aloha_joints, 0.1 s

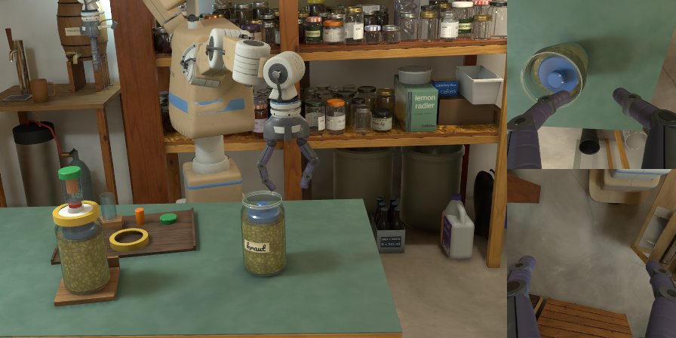R joints 154 23 -123 104 -74 53 72, 340 -225 298, 0 0 -100, 0 100 0, 126, tips 0 -74 146, 0 74 147. L joints 15 115 -96 31 -52 79 27, -64 800 196, 0 0 -100, -99 15 0, 50, tips 0 34 146, 0 -33 147. Torso joints 474. Base. Camera 224 1935 668, -18 -92 -35, -98 20 -5
[0.266, 2.006, -1.670, 0.542, -0.910, 1.381, 0.478, 0.40, 0.000, 0.034, 0.146, 0.000, -0.033, 0.147, 2.690, 0.404, -2.151, 1.824, -1.284, 0.928, 1.258, 1.00, 0.000, -0.074, 0.146, 0.000, 0.074, 0.147, 0.474, 0.000, 0.000, 0.000]

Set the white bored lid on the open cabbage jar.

[0.201, 2.075, -1.542, 0.620, -1.016, 1.342, 0.456, 0.40, 0.000, 0.033, 0.146, 0.000, -0.033, 0.147, 2.690, 0.404, -2.152, 1.823, -1.284, 0.927, 1.257, 1.00, 0.000, -0.074, 0.146, 0.000, 0.074, 0.147, 0.474, 0.000, 0.000, 0.000]
